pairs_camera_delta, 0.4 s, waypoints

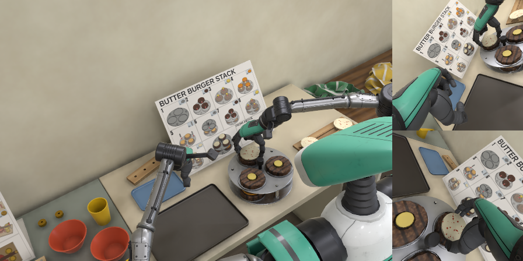R 188 72 1354, 12 76 64, -91 -17 37, 66, tips 16 6 124, 24 88 126, 6 88 125, -10 41 61, -22 40 55. L -22 137 1158, 11 76 65, -5 65 -76, 23, tips 17 -21 106, 16 -73 108, 6 -44 74, -10 -40 66, -21 -40 59. Base. Camera 1038, -11 -76 -64

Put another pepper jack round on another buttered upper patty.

R: position x=+0 y=-7 z=-5 rotation rx=+0.1 ry=-0.1 rz=+0.1 grip=+14 thumb thumb_x=+0 thumb_y=-7 thumb_z=+0 index index_x=+0 index_y=+6 index_z=+0 middle middle_x=+0 middle_y=+6 middle_z=+0 ring ring_x=+0 ring_y=+0 ring_z=+2 little little_x=+0 little_y=+0 little_z=+2 | L: position x=+0 y=+0 z=+0 grip=+1 thumb thumb_x=+0 thumb_y=+0 thumb_z=+0 index index_x=+0 index_y=+0 index_z=-1 middle middle_x=+0 middle_y=+0 middle_z=+0 ring ring_x=+0 ring_y=+0 ring_z=+0 little little_x=+0 little_y=+0 little_z=-1 | base forward=+0 left=+0 turn_left=+0.0
